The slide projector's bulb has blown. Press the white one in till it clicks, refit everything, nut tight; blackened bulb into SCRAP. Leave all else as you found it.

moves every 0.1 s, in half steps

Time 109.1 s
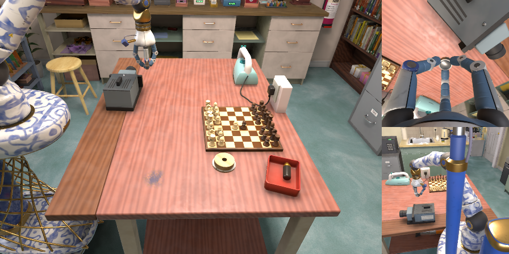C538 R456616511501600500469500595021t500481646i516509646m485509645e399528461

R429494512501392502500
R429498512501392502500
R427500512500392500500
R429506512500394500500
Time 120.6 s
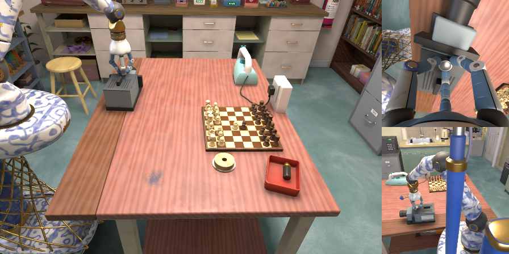C538 R431628516500600500594500465021t500482646i516509646m484510646e378520472

R499500498500610500500
R499498498500610500500i482493491m515488491
R499498498500610500500
R499500498500612500500
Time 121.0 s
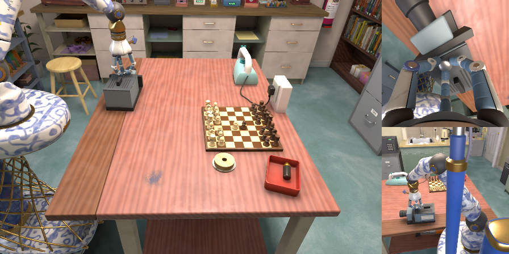C538 R431628515500600500538500408021t500482646i516509646m484510646e375521476

R498500499498612501500t500509496i487495494m511492494
R498500499498612501500t500503499i496499499m504498499e474510526
R498500499498602501500t500499500i501500500m500501500
R498500501500562500500t500499500i501501500m499501500
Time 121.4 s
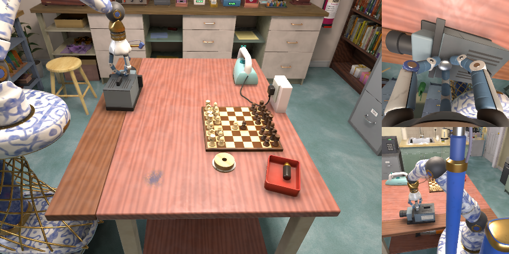C538 R431628515500600500464500407024t500480646i518509647m483511646e370523480

Rt500498500i501501500m498501500
Rt500498500i501502500m497501500
R499500498500488500500t500495500i504504500m495502500
R499500498500450500500i505504499
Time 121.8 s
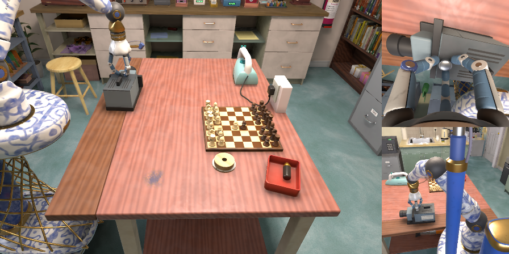C538 R430628515500600500468500405031t500477646i520511647m480512646e370523481

R500498500500410500500t500496500i504503500
R500498500499394498500i502501500
R500498500500390500500
R500500500500390500500
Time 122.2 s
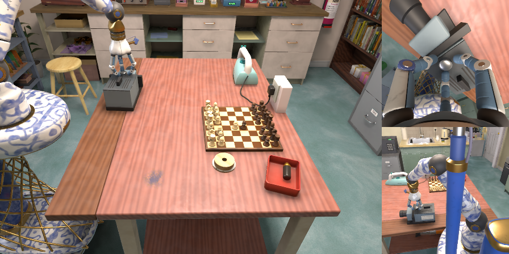C538 R430628515500600500544500410036t500474646i523513646m478513646e374522477

R500500500502388499500
R499500498502390499500
R499498498500392500500
R500500500500390500500
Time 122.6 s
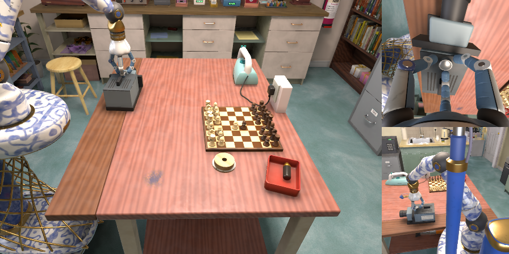C538 R430628515501600500596499471037t500474646i523513646m478513646e378521472

R500500500501390502500
R500500500501390502500
R500498500500390500500
R500498500500390500500
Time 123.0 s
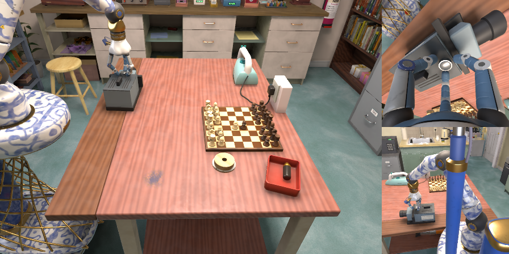C538 R430628515500600500586500551037t500474646i523513646m478513646e382520468

R500500500500390500500
R500500500502390499500
R500500500502390499500e513500486
R499500498500390500500
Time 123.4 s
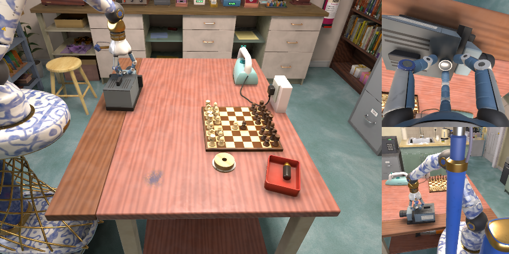C538 R430628515501600500521500598037t500474646i523513646m478513646e385520465

R500500500500390500500
R500498500500392500500
R500498500500390500500
R500500500500388500500
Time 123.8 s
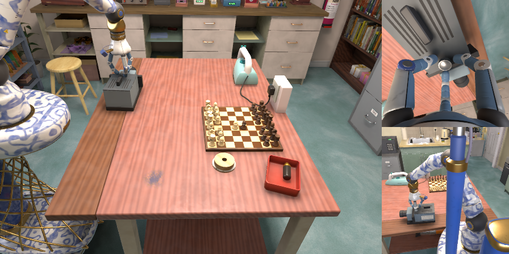C538 R430628515500600500443500582037t500474646i523513646m478513646e389521461

R500500500500390500500
R500500500500390500500
R499500498502390499500
R499500498502392499500
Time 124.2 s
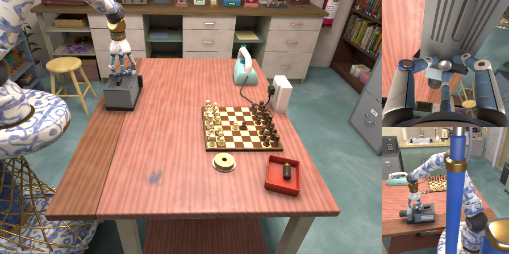C538 R431628515500600500401500515037t500474646i523513646m478513646e394522457

R500498500500400500500t500503500i498499500m502499500
R500500500500434500500t500504500i496498500m503498500
R500500500500472500500t500504500
R498498501500492500500t500504500i496498500m503498500
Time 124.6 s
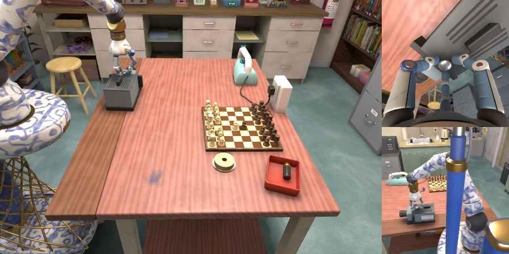C538 R430628515500600500404500473030t500478646i520511646m480512646e397524454

Rt500504500i496498500m503498500
Rt500504500i496498500m503498500
Rt500499500i496498500m503498500
R499500498500510500500t500499500i501500500m503498500
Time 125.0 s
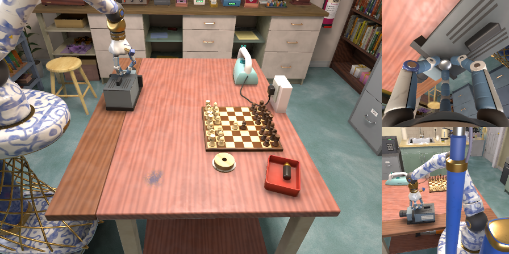C538 R430628515500600500403500474025t500479647i517510647m483510646e397524454

R500500500500550500500i501500500m501499500
R500500500500590500500t500507498i493496497m506496497
R500500500500608500500t500512496i486492494m511492494
R499500498500610500500t500516493i481489490m517489490
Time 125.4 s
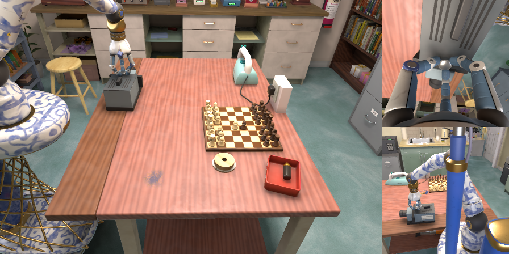C538 R430628515500600500407500538022t500480647i515509646m484510646e394522457

R499500498498612501500i483490490e475492524
R500500500498612501500
R500500500500612500500i485490491
R499500498500612500500
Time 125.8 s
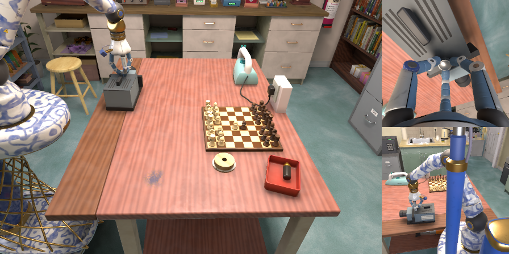C538 R430628515501600500466500594021t500481646i515510646m484510646e389521461

R499500498500610500500
R499500498498610501500
R499500498499610502500
R499500498501612502500
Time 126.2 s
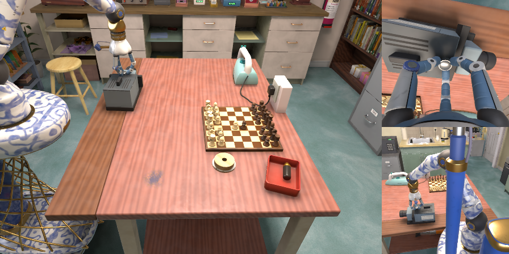C538 R431628515500600500546500589021t500481646i515510646m484510646e385520465

R499500498500612500500
R499500498498610501500
R498500499498610501500
R498500499500612500500
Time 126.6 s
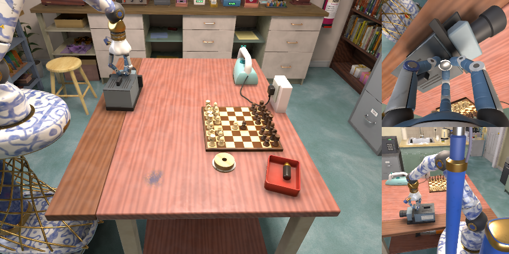C538 R431628515500600500593500536021t500481646i515510646m484510646e382520469

R498500501500610500500
R498500501498610501500i484489491
R498500501498610501500e478504525
R500500500500610500500
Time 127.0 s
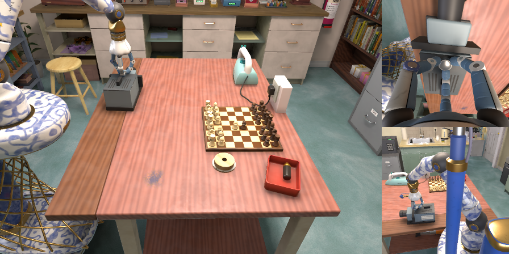C538 R431628515500600500585500447021t500481646i515510646m484511646e377521473

R500500500500610500500
R500500500500612500500
R498500501500612500500
R500500500500610500500t500510496i489492494m512492494
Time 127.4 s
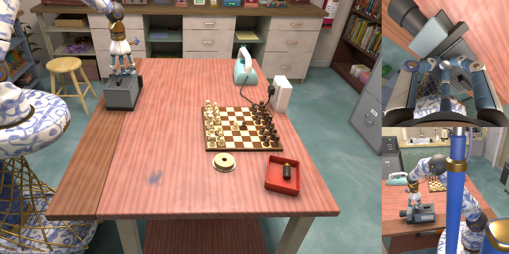C538 R430628515500600501518501402021t500481646i515510646m484510646e373522477

R500500500498612501500t500503499i496498499m503498499
R500500500498602501500t500499500i501500500m499500500
R500500500500560500500t500499500i501501500m499501500
R500502500500520500500t500498500i501501500m498501500
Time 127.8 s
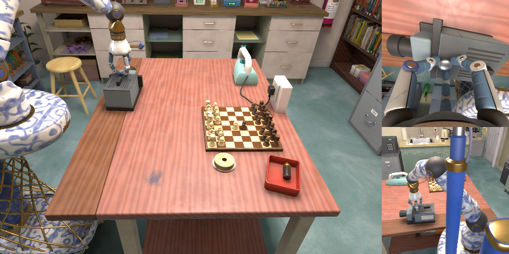C538 R430628515500600500461500408025t500479647i517510647m483512646e370523480

Rt500498500i501501500
R500500500500490500500t500495500i505503500m495502500
R500500500500450500500i506503500
R500500500500410500500i504502500m496501500
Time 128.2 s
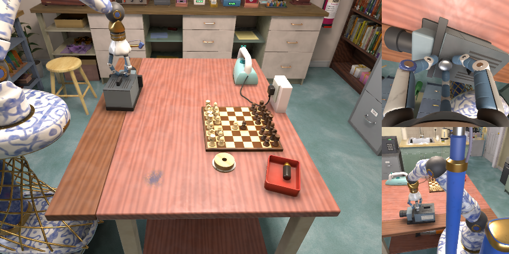C538 R430628515500600500475500403033t500475647i521513647m479513646e371523480

R500500500500392500500i502501500
R499498498502390499500
R499498498502390499500
R500498500500390500500
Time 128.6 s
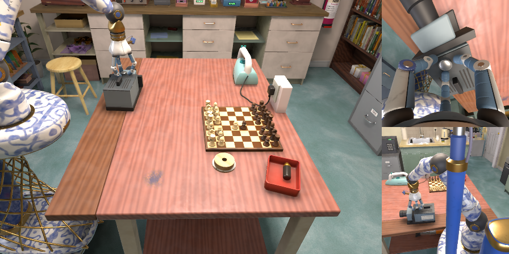C538 R430628515500600500562500421036t500474647i522513647m478513647e375521475

R500500500500390500500e513498486
R500500500502390499500
R500500500502388499500
R500498500500390500500
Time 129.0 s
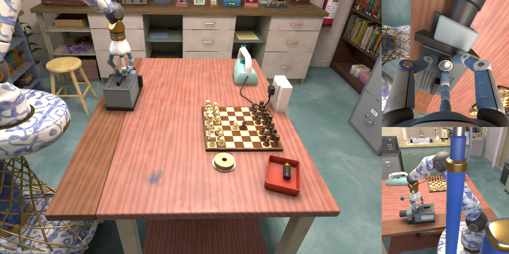C538 R430628515501600500600499492036t500474647i523513647m477513647e378521471

R500500500500390500500
R500500500500390500500
R499500498500390500500
R500498500500390500500
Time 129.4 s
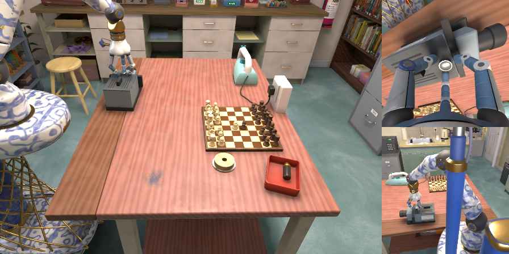C538 R430628515501600500574500567036t500474647i523513647m477513647e382520468

R500498500500390500500
R500500500501390502500
R500500500501390502500
R500500500500390500500
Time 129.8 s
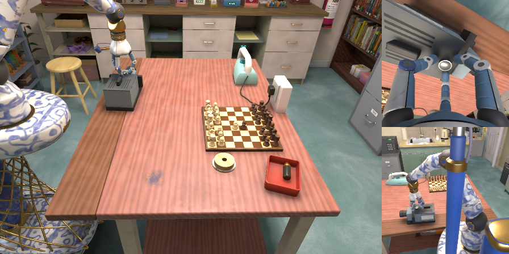C538 R430628515500600500501500600036t500474647i523513647m477513647e387521464

R499500498502390499500
R499500498502390499500
R500498500500390500500e515502487
R500498500500390500500
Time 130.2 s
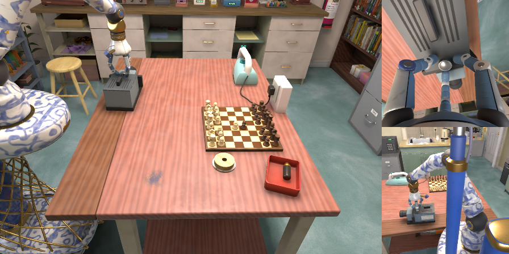C538 R430628515500600500435500576036t500474647i523513647m477513647e391521460

R500500500500388500500
R499500498502390499500
R500500500502390499500
R500500500502398499500t500504500i497498500m503498500
